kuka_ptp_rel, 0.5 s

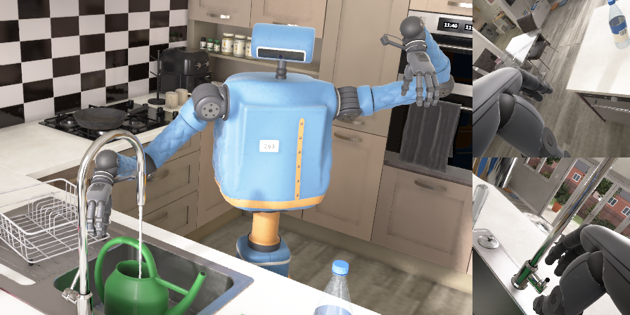R joints -15 36 45 109 50 -59 -2, 393 -608 188, 36 -3 -93, 88 -33 35, 42, tips 17 16 124, 26 78 125, 6 70 122, -15 78 121. L joints 131 68 -71 118 101 -108 51, 339 322 565, 0 0 -100, -100 0 0, 96, tips 17 13 122, 29 -106 123, 6 -107 125, -18 -107 121. Torso joints 528. Camera 1851 -603 935, -91 23 -34, 22 97 7

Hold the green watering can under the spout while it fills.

R: PTP_REL {A1 -3.28, A2 -7.28, A3 7.18, A4 5.83, A5 6.03, A6 -7.53, A7 11.39}
R: GRIP(45.6)
R: SET_middle({middle_x 0.0, middle_y 2.6, middle_z 0.7})
L: PTP_REL {A1 -0.01, A2 0.08, A3 0.03, A4 0.02, A5 0.03, A6 -0.01, A7 -0.06}
